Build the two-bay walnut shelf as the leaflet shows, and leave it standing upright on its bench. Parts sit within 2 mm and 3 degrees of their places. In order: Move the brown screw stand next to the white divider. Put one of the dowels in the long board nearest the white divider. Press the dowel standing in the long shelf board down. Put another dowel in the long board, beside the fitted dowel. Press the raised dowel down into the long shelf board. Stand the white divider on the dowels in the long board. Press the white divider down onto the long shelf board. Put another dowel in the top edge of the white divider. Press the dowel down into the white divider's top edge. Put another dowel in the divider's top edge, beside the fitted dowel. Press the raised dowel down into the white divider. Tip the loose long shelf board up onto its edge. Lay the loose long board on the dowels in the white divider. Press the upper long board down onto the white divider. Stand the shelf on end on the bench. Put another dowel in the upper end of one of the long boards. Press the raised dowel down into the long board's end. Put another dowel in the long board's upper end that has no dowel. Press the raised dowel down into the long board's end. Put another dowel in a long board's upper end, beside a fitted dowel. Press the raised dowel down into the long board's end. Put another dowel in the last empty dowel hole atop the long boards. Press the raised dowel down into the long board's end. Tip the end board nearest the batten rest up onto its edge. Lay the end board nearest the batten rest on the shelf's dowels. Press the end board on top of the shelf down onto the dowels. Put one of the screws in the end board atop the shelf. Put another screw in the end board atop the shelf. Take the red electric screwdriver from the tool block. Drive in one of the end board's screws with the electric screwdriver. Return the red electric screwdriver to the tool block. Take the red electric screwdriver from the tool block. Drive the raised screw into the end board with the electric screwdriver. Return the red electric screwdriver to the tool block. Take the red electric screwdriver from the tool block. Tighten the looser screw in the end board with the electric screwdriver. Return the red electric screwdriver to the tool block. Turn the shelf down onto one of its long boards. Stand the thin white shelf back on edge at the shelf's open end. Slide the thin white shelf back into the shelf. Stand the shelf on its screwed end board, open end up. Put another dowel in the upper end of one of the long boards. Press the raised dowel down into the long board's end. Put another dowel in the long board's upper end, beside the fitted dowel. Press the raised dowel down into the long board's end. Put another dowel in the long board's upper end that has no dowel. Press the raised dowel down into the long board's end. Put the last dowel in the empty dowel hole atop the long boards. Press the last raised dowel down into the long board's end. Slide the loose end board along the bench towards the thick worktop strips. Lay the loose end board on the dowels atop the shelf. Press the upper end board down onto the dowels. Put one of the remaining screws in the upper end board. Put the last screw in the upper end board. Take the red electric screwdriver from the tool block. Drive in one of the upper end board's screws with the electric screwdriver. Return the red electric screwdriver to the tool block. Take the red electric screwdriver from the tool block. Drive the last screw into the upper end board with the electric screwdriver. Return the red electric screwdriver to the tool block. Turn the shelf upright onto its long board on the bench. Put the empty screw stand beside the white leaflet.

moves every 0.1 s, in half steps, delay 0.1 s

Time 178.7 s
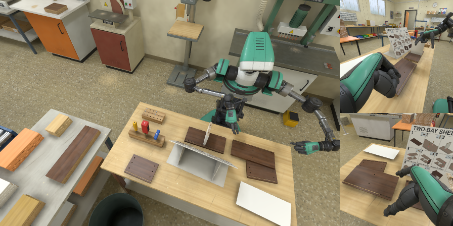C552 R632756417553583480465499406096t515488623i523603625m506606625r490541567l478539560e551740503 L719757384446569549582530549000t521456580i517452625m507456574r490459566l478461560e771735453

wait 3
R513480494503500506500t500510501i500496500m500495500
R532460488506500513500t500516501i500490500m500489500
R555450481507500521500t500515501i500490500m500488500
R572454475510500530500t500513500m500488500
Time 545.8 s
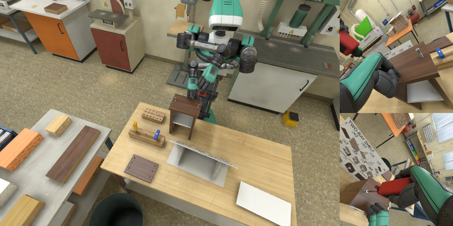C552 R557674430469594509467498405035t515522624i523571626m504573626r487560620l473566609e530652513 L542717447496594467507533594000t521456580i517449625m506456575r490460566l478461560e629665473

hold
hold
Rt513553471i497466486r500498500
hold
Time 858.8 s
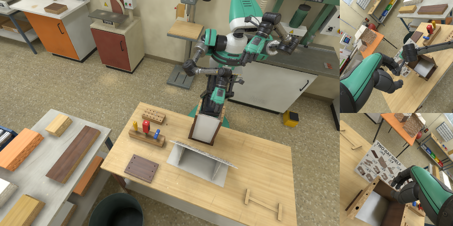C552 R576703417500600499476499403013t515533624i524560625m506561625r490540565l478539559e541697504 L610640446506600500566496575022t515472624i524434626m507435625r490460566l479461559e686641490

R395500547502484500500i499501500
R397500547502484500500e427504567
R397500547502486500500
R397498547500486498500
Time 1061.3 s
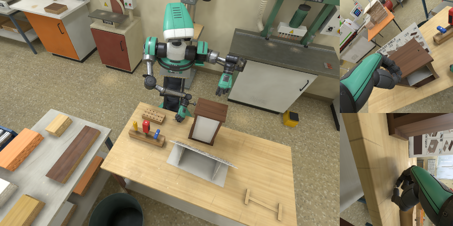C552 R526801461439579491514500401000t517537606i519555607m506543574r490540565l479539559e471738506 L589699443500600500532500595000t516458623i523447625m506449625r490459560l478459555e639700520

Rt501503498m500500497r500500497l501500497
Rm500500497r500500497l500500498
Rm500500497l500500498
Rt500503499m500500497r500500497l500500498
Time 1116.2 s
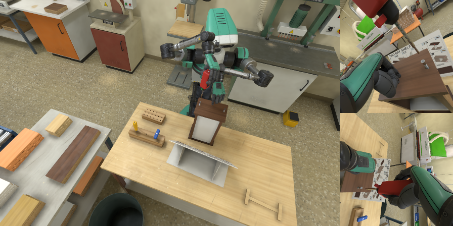C552 R560661432468590472567501425038t515519624i521572625m504572625r487569621l472588610e505666504 L580710429498595469506531595000t521456580i517452625m506457574r490460566l478461560e667691470

L500524498
L500522498
L501530496
L499538494
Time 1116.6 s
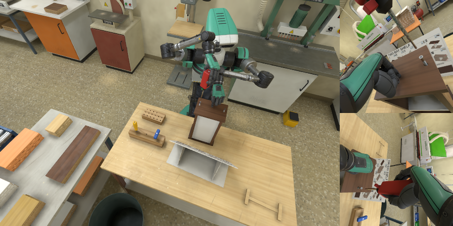C552 R560661433467590472567501425038t515519624i521572625m504572625r487569621l472588609e505666504 L580713428497595468506532594000t521456580i517452625m506457574r490460566l478461560e667692470

hold
L499538494
hold
L499538492
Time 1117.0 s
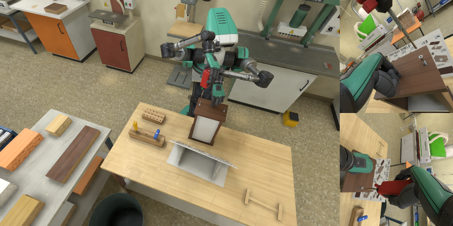C552 R560661434467590472567501425038t515519624i521572625m504572625r487569621l472588609e505666504 L580713429496594467505534594000t521456580i517452625m506457574r490460566l478461560e667692470

R499502494
R499512492502500498500
R498524488504500497500
R498528488 Li500501500
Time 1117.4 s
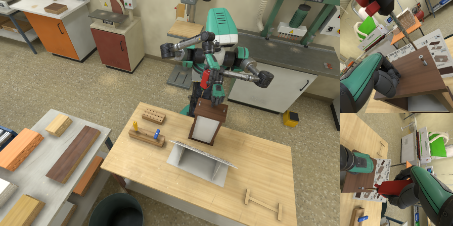C552 R560663433468591473567501425038t515519624i521572625m504572625r487569621l472588609e504667504 L580713428496594467505534594000t521456580i517452625m506457574r490460566l478461560e667692470

R498522488504500499500
R498516488
R496512487 Li500499500
R497510490
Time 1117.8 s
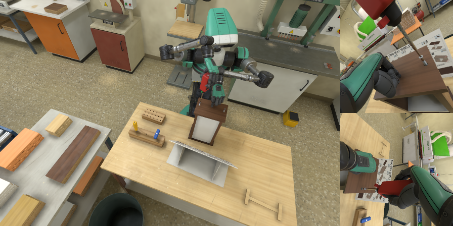C552 R560667432469592475567502425038t515519624i521572625m504572625r487569621l472588609e503669503 L580713428496594467505534594000t521456580i517453624m506457574r490460566l478461560e667692470

R497508492 Li500498501
R499508492
hold
hold
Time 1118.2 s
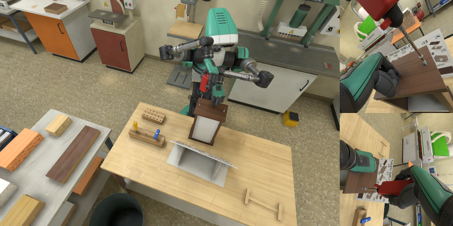C552 R560668432469591474567502425038t514519624i521572625m504572625r487569621l472588609e503669503 L580713429496594467505534594000t521456580i517452625m506457574r490460566l478461560e667692470

Rt502513498i499493499
Li499500500
R497502492 Li499500500
L499538492i500501500
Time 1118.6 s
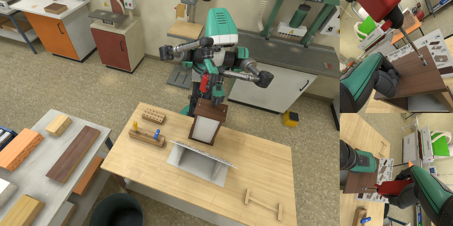C552 R560668432469592475567502425038t516519624i520572626m504572625r487569621l472588609e502669503 L580713429496594467505534594000t521456580i517452625m506457574r490460566l478461560e667692470

hold
hold
hold
hold
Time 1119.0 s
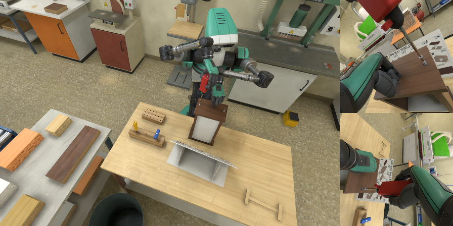C552 R560668432469592474567502426038t514519625i520571626m504572625r487569621l472588609e502670503 L580713428496594466505534594000t521456580i517452625m506457574r490460566l478461560e667692470

hold
R499504492t503519496i500491497m501494498r501498500
R499506492t505535488i499482494m501490496r501496499l500501500
R497508492t508551475i499473489m501484494r501493498l500499500
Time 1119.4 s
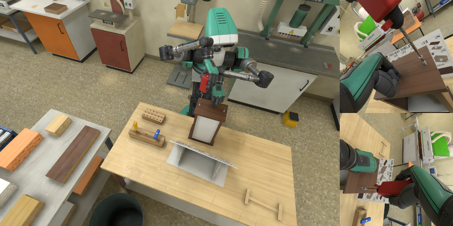C552 R560668432469592474567502426037t514519624i521570625m505572625r488569622l472589609e502670503 L580713429496594466505534594000t521456580i517452625m506457574r490460566l478461560e667692470

R497510492t508553473i499472489r500492498
Rt508553473i500470489m500482494l500498500
Rl500498500
R497510490
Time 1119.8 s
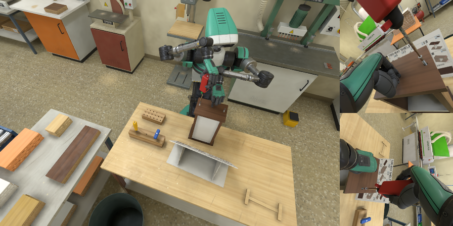C552 R560669432469592474567502426035t514521624i517571625m503572625r487568621l472586610e502670503 L580713429496594466505534594000t521456580i517451625m506457574r490460566l478461560e667692470

Rl500498500
hold
Li500502499
Rr502492498l500498500
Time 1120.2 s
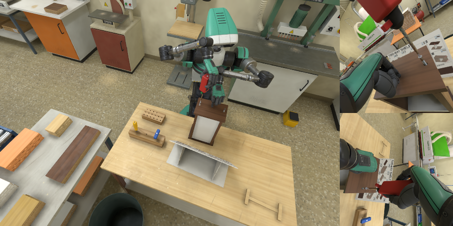C552 R560669432469592474567502426035t514521624i516571625m503572625r487568622l472584610e502670503 L580713429496594466505534594000t521456580i517451625m506457574r490460566l478461560e667692470

R497510490
Li500501500
Rl500498500 Li500500501
Li500501500
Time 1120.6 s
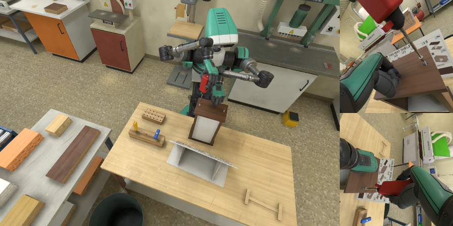C552 R560669432469592474567502426035t514521624i516571625m503572625r487569622l472582610e502670503 L580713429496594466505534594000t521456580i517451625m506457574r490460566l478461560e667692470

Li500503499
R499508490r501492498l501498500 Li500502499
R499510490
Li500501500
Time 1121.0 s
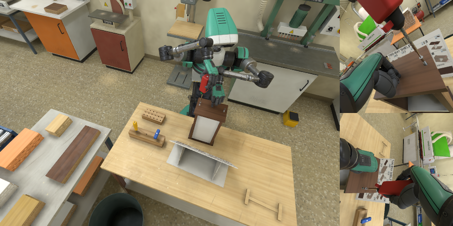C552 R560669432469592474567502426035t513521624i516571625m503572625r487569622l473580610e502670503 L580713428496594467505534594000t521456580i517453624m506457574r490460566l478461560e667692470

R497510490 Li500502499
hold
R497510490 Li500502500
hold
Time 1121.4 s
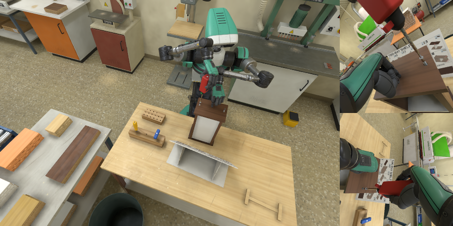C552 R560669432469592474567502426035t512521624i516571625m503572625r487569622l473579610e502670503 L580713428496594467505534594000t521456580i517453624m506457574r490460566l478461560e667692470

hold
Li500501499
Li501503499
Li500501500
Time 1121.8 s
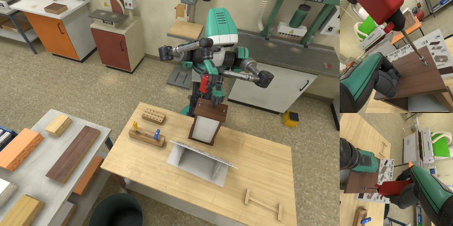C552 R560670432469592474567502426035t512521624i516571625m503572625r487569622l473579610e502670503 L580713429496594466505534594000t521456580i517451625m506457574r490460566l478461560e667692470

Li500499500
Li500503499
Li500502499
hold
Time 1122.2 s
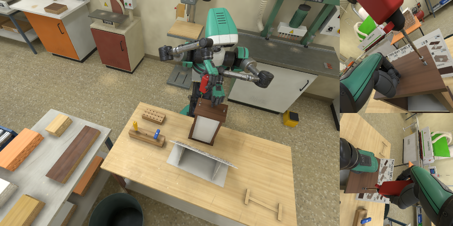C552 R560670432469592474567502426035t512521624i516571625m503572625r487569622l473579610e502670503 L580713429496594467505534594000t521456580i517452624m506457574r490460566l478461560e667692470

hold
Li500502499
hold
hold
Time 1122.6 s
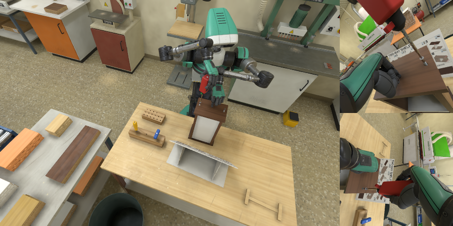C552 R560670432469592474567502426035t512521624i516571625m503572625r487569622l473579610e502670503 L580713428496594467505534594000t521456580i517453624m506457574r490460566l478461560e667692470

hold
Rt511552472l500499500
hold
hold
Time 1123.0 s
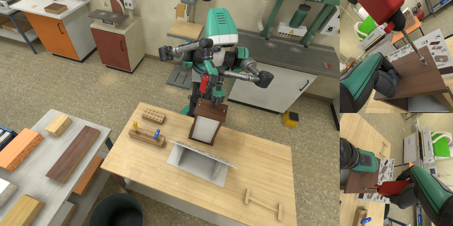C552 R560670432469592474567502426035t513521624i516571625m503572625r487569622l472579610e502670503 L580713428496594467505534594000t521456580i517454624m506457574r490460566l478461560e667692470

Li500501500
hold
hold
Li500499500
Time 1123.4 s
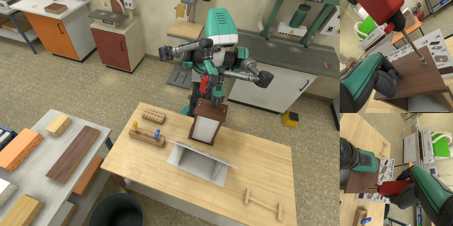C552 R560670432469592474567502426035t513521624i516571625m503572625r487569622l472579610e502670503 L580713428496594467505534594000t521456580i517452624m506457574r490460566l478461560e667692470

Rt511552473i504469488m500483494r501491497l500499500
Li500499500
Ri499471489l500499500 Li500500499
Ri491477493m500480494r500497500l500498500
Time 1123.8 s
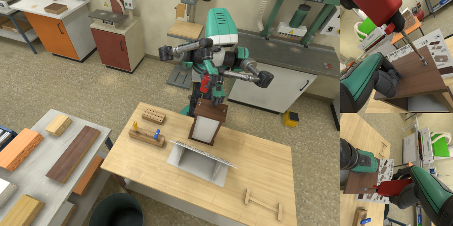C552 R560670432470592474567501426034t512522624i531569624m502574625r488560619l472578610e502670503 L580713428496594467505534594000t521456580i517453624m506457574r490460566l478461560e667692470

hold
Ri494472490m504478492
Rt514549474i494470490r500502501l500498500 Li500499500
Ri494469489r500503501
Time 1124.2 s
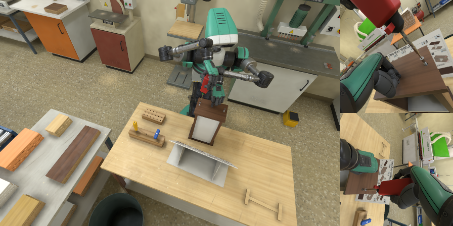C552 R560670432470592474567501426035t512524624i526572625m500575626r488560620l472576610e501671503 L580713428496594467505534594000t521456580i517453624m506457574r490460566l478461560e667692470

Li500498500
Rr500501500l501498500
R495508491r500498500 Li500497500
R495510491 Li499497500
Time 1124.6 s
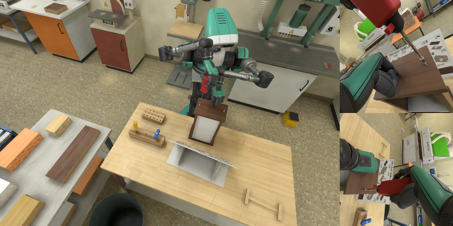C552 R560670432470592474567501426035t512524624i526572625m500575626r488562621l473573610e501671503 L580713428496594467505534594000t521456580i517453624m506457574r490460566l478461560e667692470

R495512491m505477491l500498500 Li499496501
Rt514549473i494468488r500504501
R495512491 Li499495501
Rt514549473m503476491l500497499 Li499494501
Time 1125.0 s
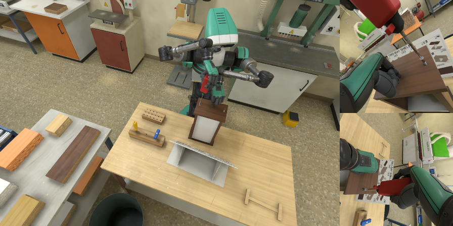C552 R560670432470592473568500426035t513524624i528571625m502575626r488564621l473572610e501671503 L580713429496594467505534594000t521456580i517452624m506457574r490460566l478461560e667692470

Rt514549474r500497499 Li499494501
R495514491m503476491r500494498l500497500 Li499493501
Rt515550474i491468488r500495499l500497500
R495514489t515550473i491467487r500501500 Li499493501
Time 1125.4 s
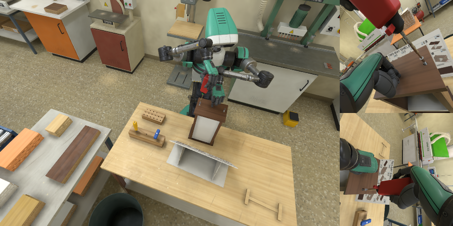C552 R560670433470592473568500426035t514523624i525572625m502575626r488560620l473568609e501671503 L580713429496594467505534594000t521456580i517451625m506457574r490460566l478461560e667692470

Ri495467487r500505502l500497500 Li499493501
Li499493501
Rt513550473i493466487r500501500l500498500 Li499492501
R497514490i499467488m503478492l500501500e497496506
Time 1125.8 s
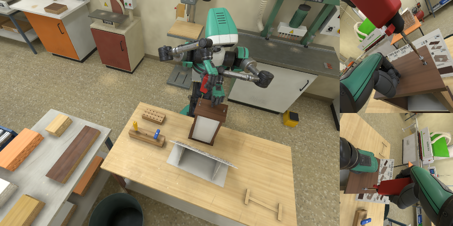C552 R560670433470592474568501426036t516523624i522573625m502574626r488564622l472565609e501671503 L580713429496594467505534594000t521456580i517451625m506457574r490460566l478461560e667692470

hold
R496516487i496466487r500497499l500502500 Li499492501
Ri500467488l501500500
Li499492502
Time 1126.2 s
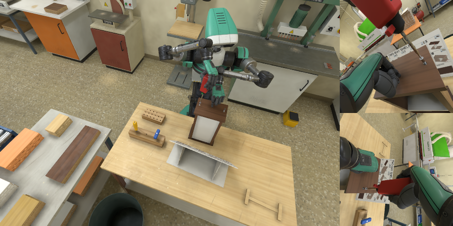C552 R560670433469591474568502426036t517522624i518573625m502573626r488561620l473566609e501670504 L580713429496594467505534594000t521456580i517450625m506457574r490460566l478461560e667692470

Rt510550473r500501501l500498500
R498516486r500503501 Li499492501
Li499492501
Rr500503500l500502500
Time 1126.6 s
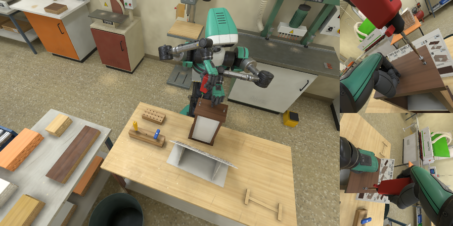C552 R560670433469591474567502426036t517522624i518573625m502573626r488563621l472565609e501670504 L580713429496594467506534594000t521456580i517450625m506457574r490460566l478461560e667692470

Rt509550474r500499499
R498516486r500496499
Rr501494498l500499500 Li499492501
Rr500497499l500498500
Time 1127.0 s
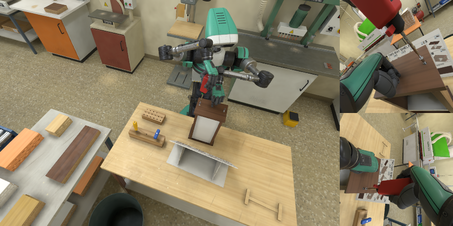C552 R560671433469591474568502426036t515522624i518573625m502573626r488560620l472566609e501670504 L580713429496594467506534594000t521456580i517450625m506457574r490460566l478461560e667692470

R496516487r500503501 Li499491501
hold
Rt510550474l500502500
R498518486r500499500
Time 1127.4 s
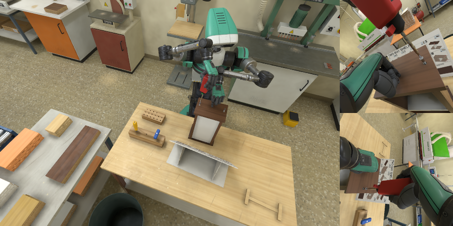C552 R560671433469591474568501426036t515522624i518573625m502573626r488563621l472565609e501670504 L580713429496594467506534594000t521456580i517450625m506457574r490460566l478461560e667692470

hold
Rm503478491l500499500
Rr500502500l500498500
hold
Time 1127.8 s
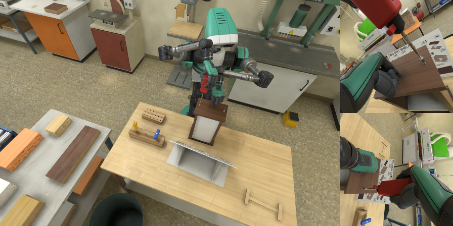C552 R560671433470591473568501426036t513522624i518573625m502574626r488562621l472566609e501671504 L580713429496594467506534594000t521456580i517450625m506457574r490460566l478461560e667692470

hold
R496518487r500496499l500502500
hold
Li499491502
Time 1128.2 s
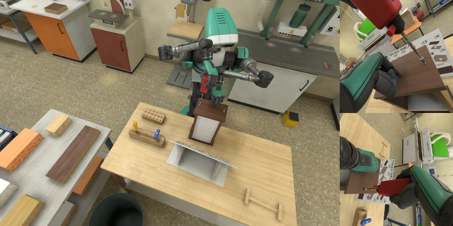C552 R560671433470591473568501426036t513522624i518573625m501574626r488560620l472566609e500671504 L580713429496594467506534594000t521456580i517450625m506457574r490460566l478461560e667692470

Rr500503501l500499500
Rt512550474r500506502l500498500
hold
Rr500499500l501500500 Li498490502
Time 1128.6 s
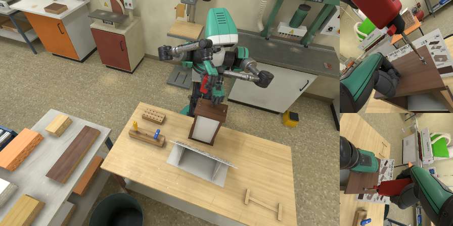C552 R560671433470591473568501427036t512522624i518573625m501574626r488564622l472565609e500671504 L580713429496594467506534594000t521456580i517450625m506457574r490460566l478461560e667692470

Rr500495498l500502500
hold
Rr500501500l500499500
hold
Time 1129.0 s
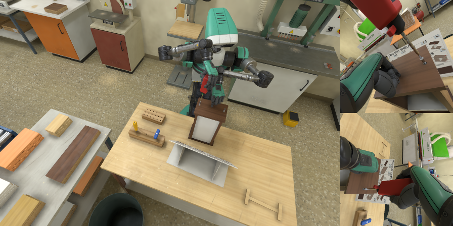C552 R560671433470591473568501426036t513522624i518573625m501574626r488560620l472566609e500671504 L580713429496594467506534594000t521456580i517449625m506457574r490460566l478461560e667692470

hold
Rr500498500l500501500
hold
hold
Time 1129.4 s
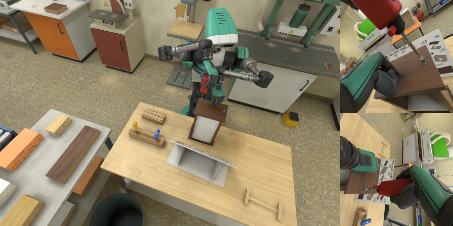C552 R560671433470591473568501427036t512522624i518573625m501574626r488561621l472566609e500671504 L580713429496594467506534594000t521456580i517449625m506457574r490460566l478461560e667692470

Ri502468489r500504501
hold
hold
Rt513550474i495466487m502481492r500498499l500499500
